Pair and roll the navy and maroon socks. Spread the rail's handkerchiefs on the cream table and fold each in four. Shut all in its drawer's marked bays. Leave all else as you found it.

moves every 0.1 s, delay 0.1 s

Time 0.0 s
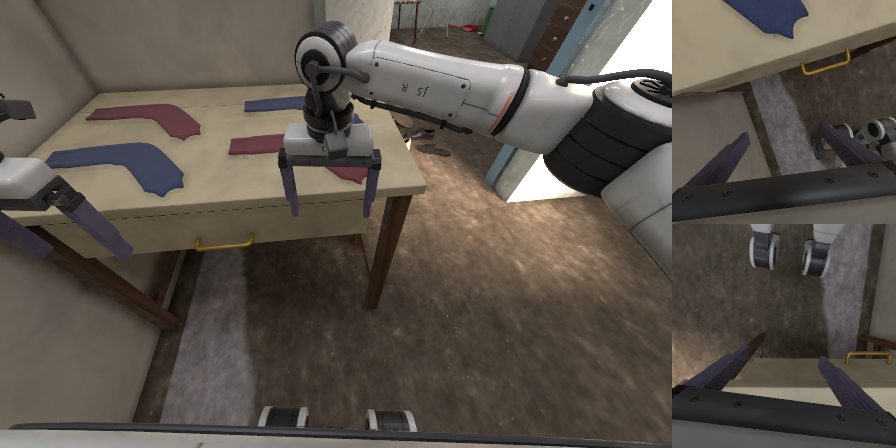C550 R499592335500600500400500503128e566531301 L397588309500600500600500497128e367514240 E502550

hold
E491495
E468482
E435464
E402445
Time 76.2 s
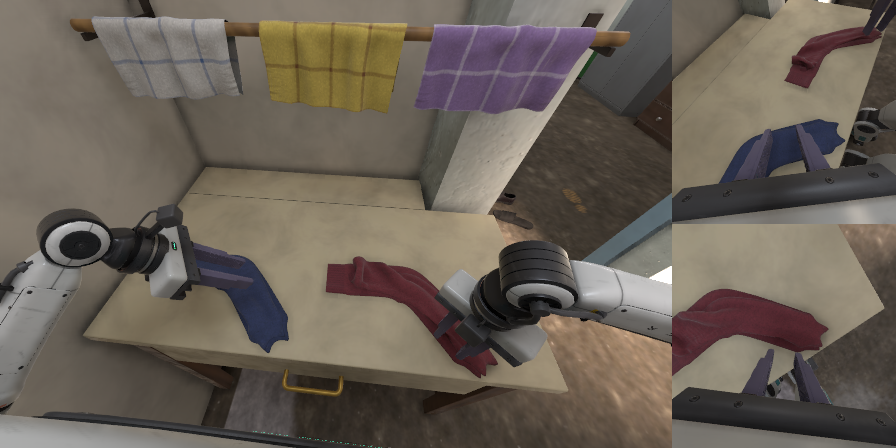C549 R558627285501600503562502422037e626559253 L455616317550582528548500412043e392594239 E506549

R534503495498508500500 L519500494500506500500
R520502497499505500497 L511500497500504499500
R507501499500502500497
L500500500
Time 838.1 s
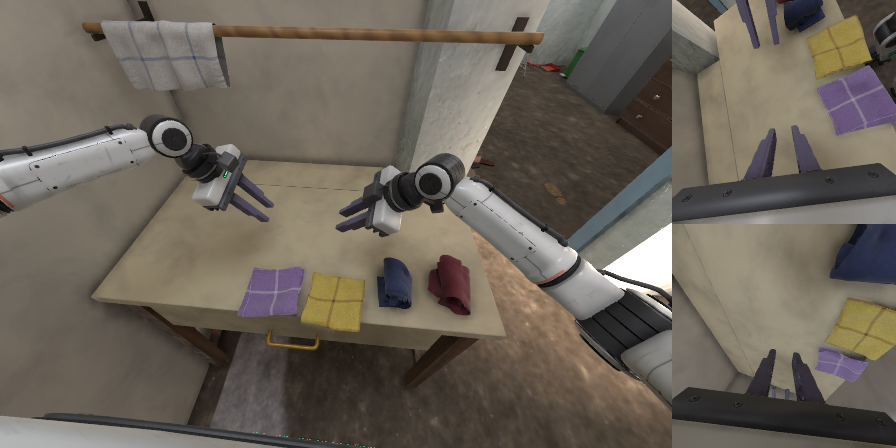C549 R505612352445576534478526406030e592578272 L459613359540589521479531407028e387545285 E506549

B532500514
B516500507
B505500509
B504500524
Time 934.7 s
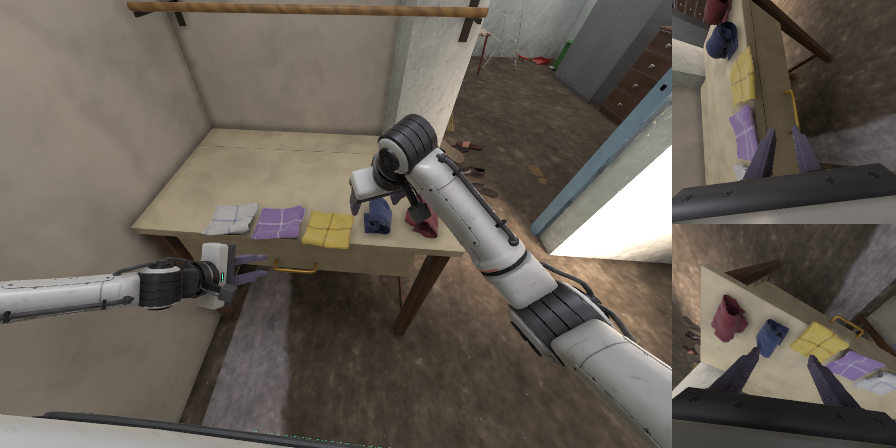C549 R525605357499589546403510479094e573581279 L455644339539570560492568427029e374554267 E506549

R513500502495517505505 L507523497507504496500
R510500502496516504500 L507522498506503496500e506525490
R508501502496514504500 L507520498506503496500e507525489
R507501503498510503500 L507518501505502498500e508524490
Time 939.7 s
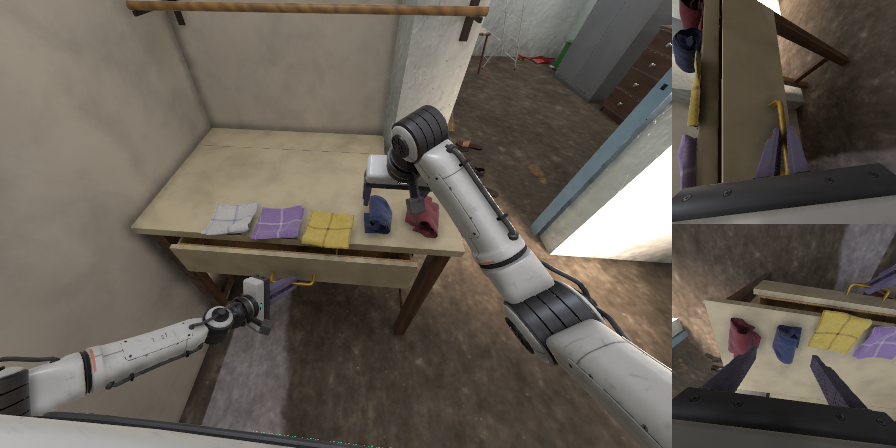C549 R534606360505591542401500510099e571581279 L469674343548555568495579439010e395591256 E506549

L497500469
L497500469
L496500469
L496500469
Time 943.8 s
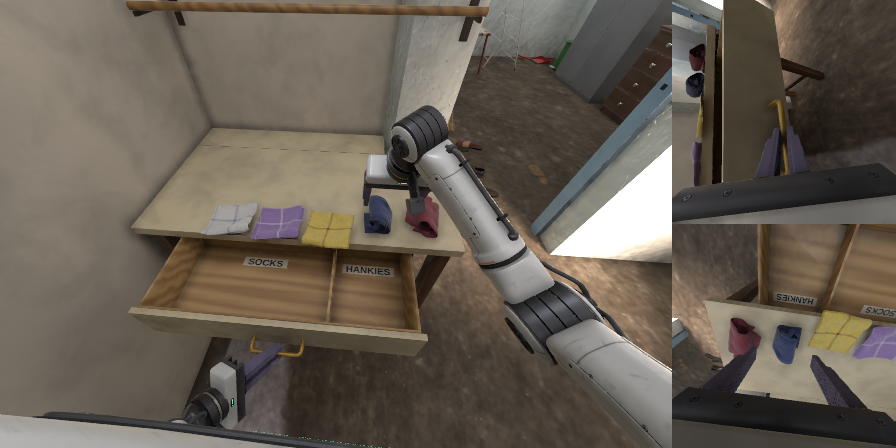C549 R534606360505590542401500510099e571581279 L465674295549555568495580440010e383586225 E506549

L496500485
L496500485
L496500484
L495500484
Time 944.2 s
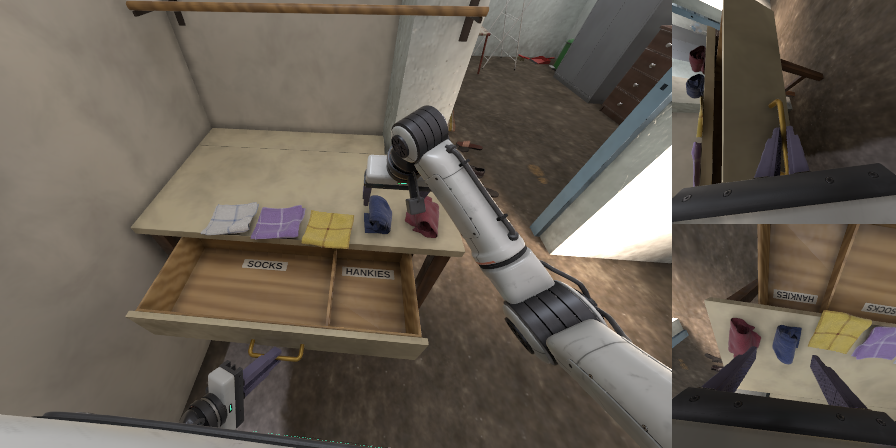C549 R534606360505590542401500510099e571581279 L465674293549555568495580440010e382585225 E506549

L495500484
L495500485
L495500484
L495500484
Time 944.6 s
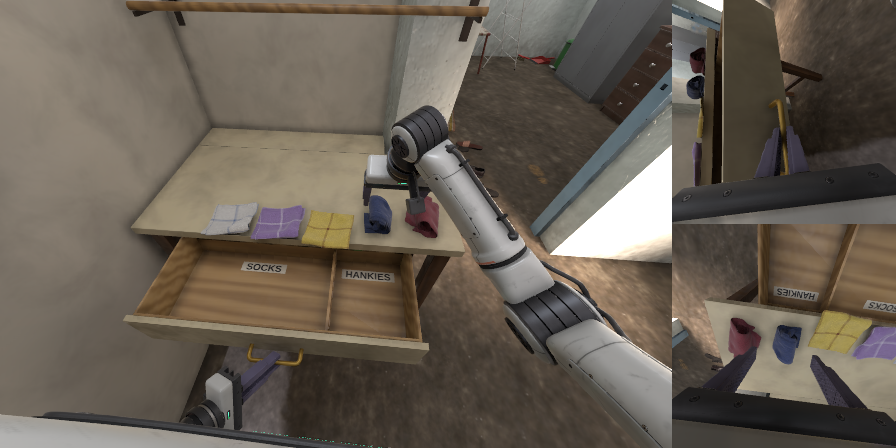C549 R534606360505590542401500510099e571581279 L464674291549555568495580440010e382585224 E506549

L495500484
L495500485
L495500485
L495500485
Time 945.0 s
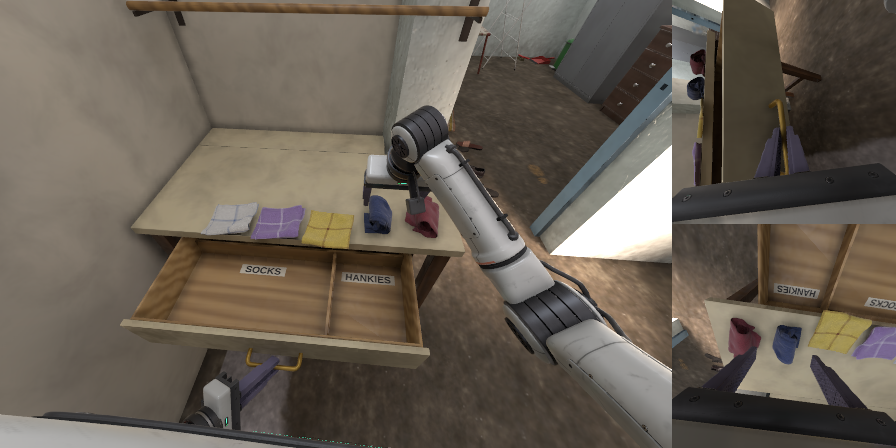C549 R534606360505590542401500510099e571581279 L464674288549555568495580440010e382584223 E506549

L495500484
L495500484
L495500484
L495500484
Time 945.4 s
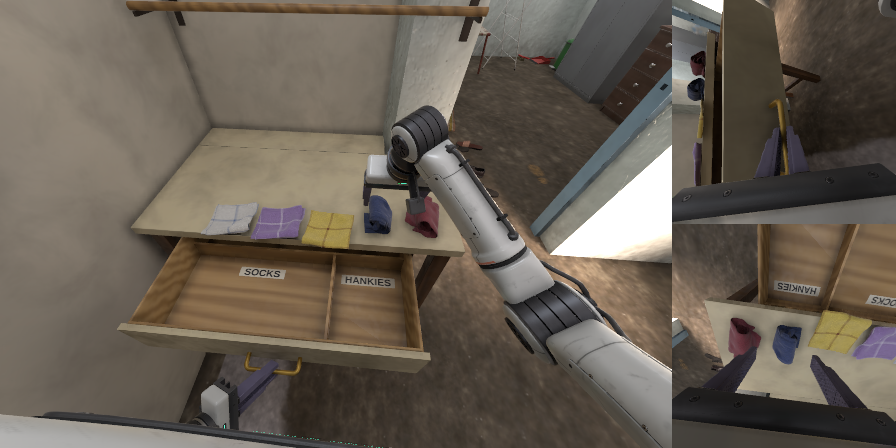C549 R534606360505590542401500510099e571581279 L464674286549555568495580440010e381584222 E506549

L495500484
L495500484
L495500484
L495500484
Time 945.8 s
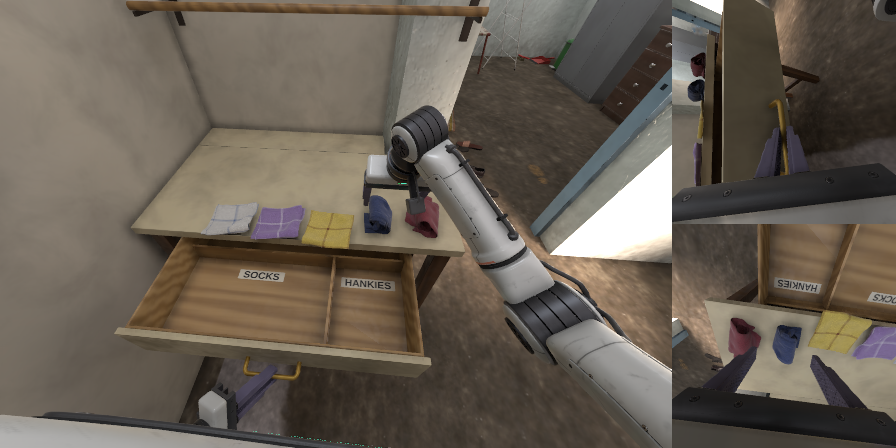C549 R534606360505590542401500510099e571581279 L464674283549555568495580440010e381583221 E506549

L495500484
L495499484
L495500484
L495499485
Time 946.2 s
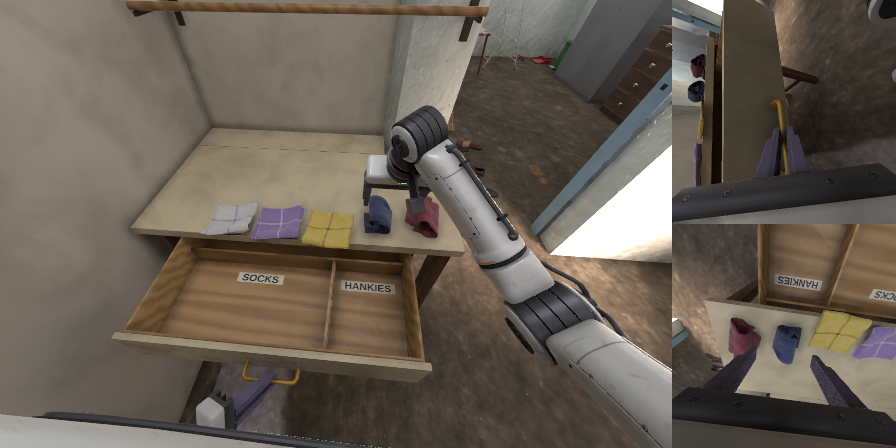C549 R534606360505590542401500510099e571581279 L463674280549555568495579440010e381583220 E506549

L494499484
hold
L495499488
hold
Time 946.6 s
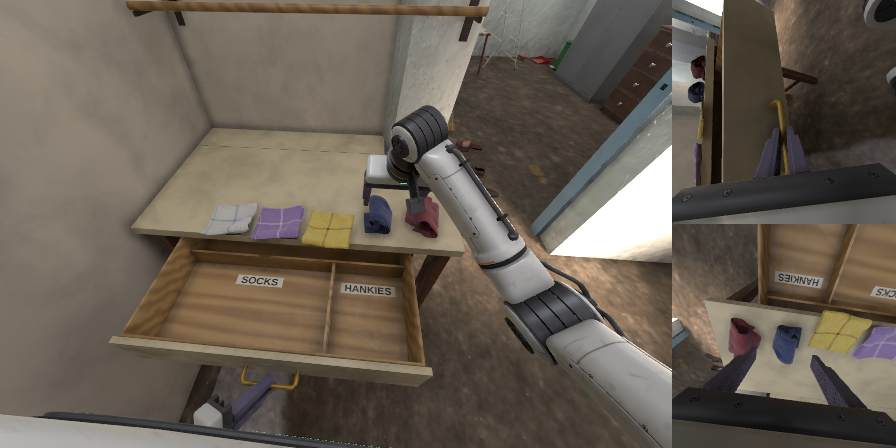C549 R534606360505590542401500510099e571581279 L463674278549555568495579439010e381582219 E506549

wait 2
R499508506499500500500
R498518512498500500503
R498524516498499500500
R498526518498499501500
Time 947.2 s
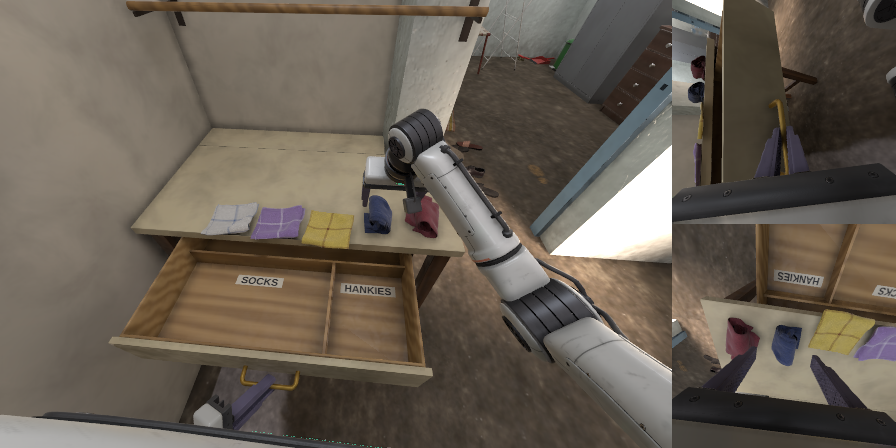C549 R534610363505591541401500510099e570581280 L463674278549555568495579439010e381582219 E506549

R498527518498500501500
R499527516499500500500
R500527514499500500500
R500526512
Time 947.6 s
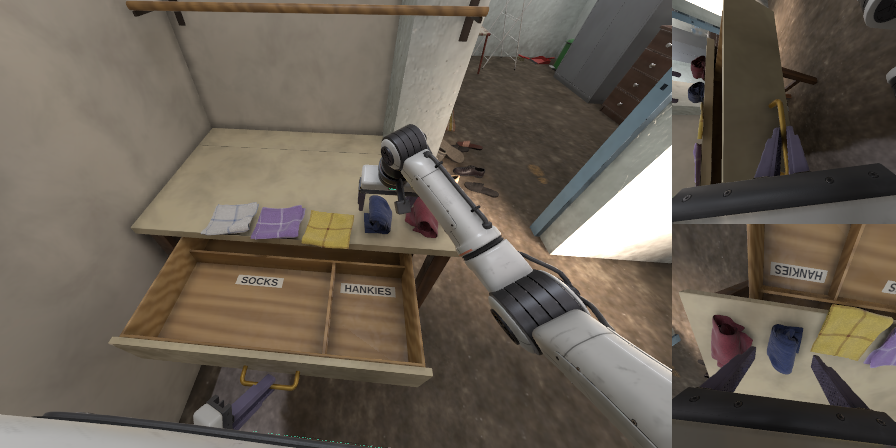C549 R533623371504593537400500510102e565579282 L463674278549555568495579439010e381582219 E506549

R500524510
R500521508
R501518507
R501516505
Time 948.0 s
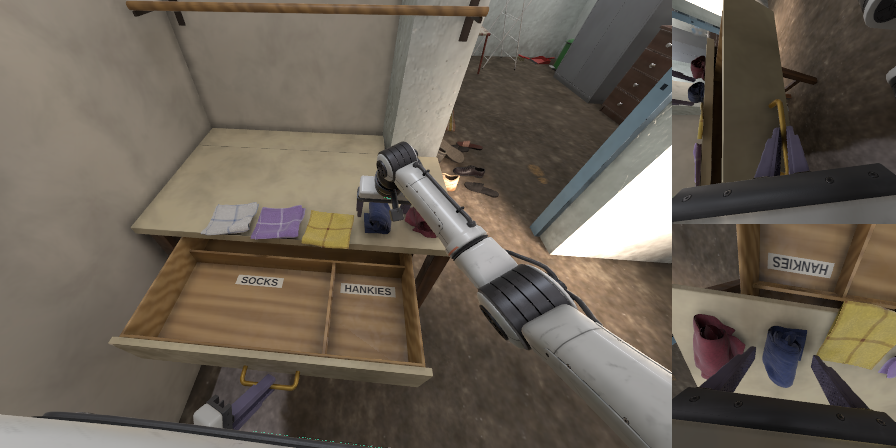C549 R533634376504593536400500510102e561577283 L463674278549555568495579439010e381582219 E506549

R500513503
R500509501
R500504500
hold
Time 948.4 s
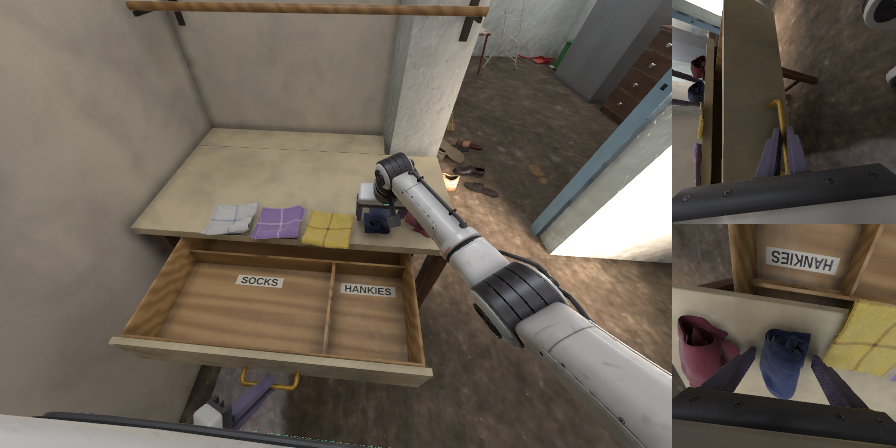C549 R534640378504593537400500510102e559577283 L463674278549555568495579439010e381582219 E506549

hold
R499499499
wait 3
R499498499
hold
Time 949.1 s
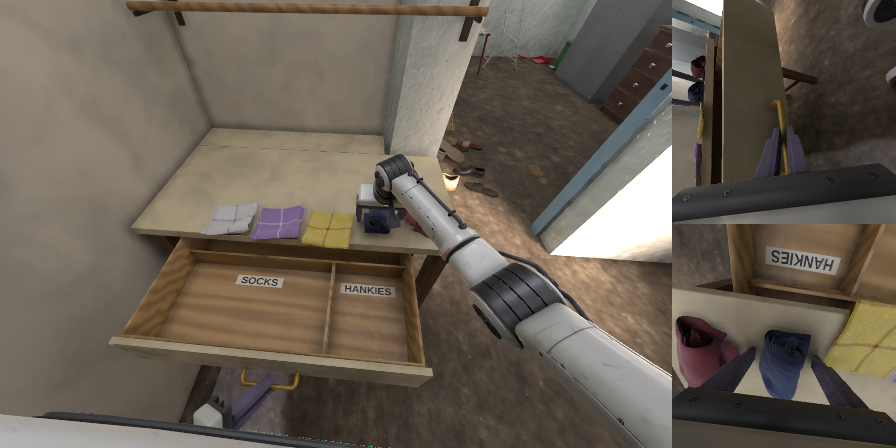C549 R533641378504593537400500510102e559577283 L463674278549555568495579439010e381582219 E506549

hold
hold
R501500499500500500496
R501500498500500500491
R501500497
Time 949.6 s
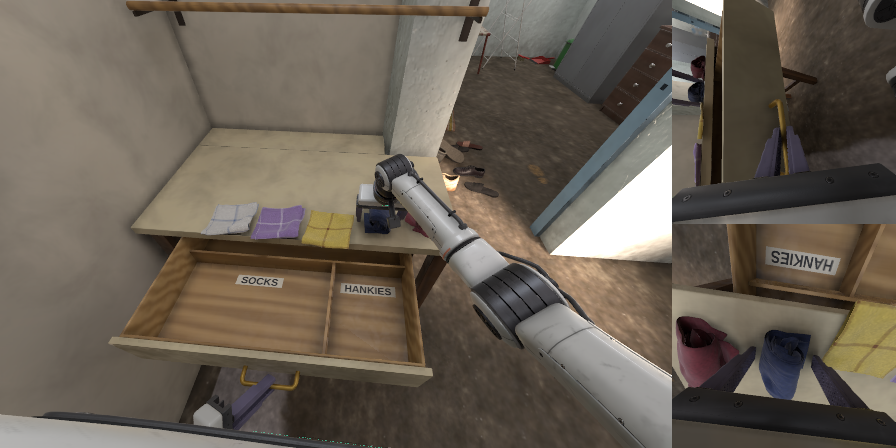C549 R533641378504593537400500510102e559577283 L463674278549555568495579439010e381582219 E506549

R501500497500500500490
hold
R501500498500500500496
hold
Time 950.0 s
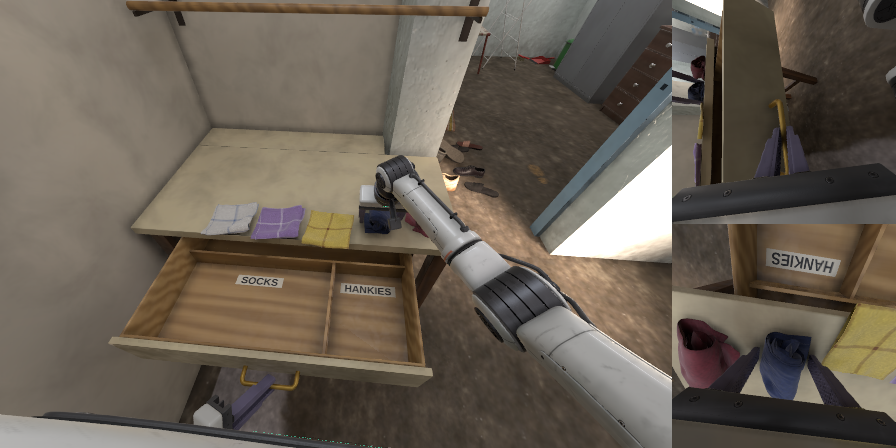C549 R534641377503593537400500510085e560578282 L463674278549555568495579439010e381582219 E506549

hold
R500499499501500500489
hold
hold
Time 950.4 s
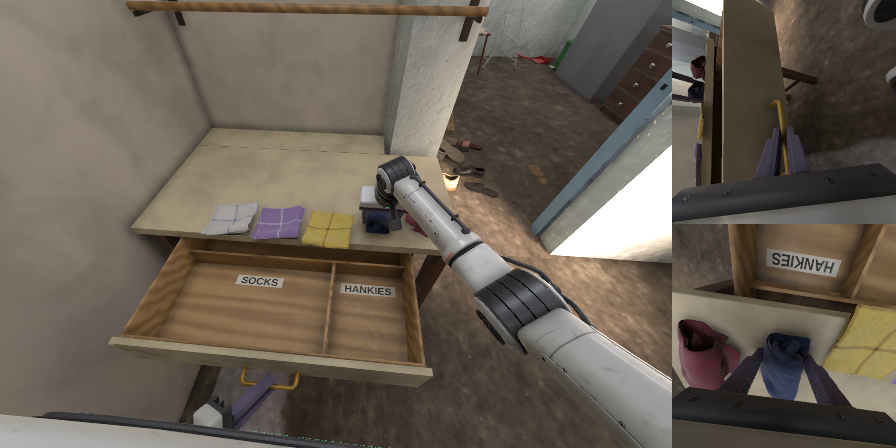C549 R534641376503593537400500510074e561579282 L463674278549555568495579439010e381582219 E506549

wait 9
R499499499500500500490
hold
hold
R500499500500500500495
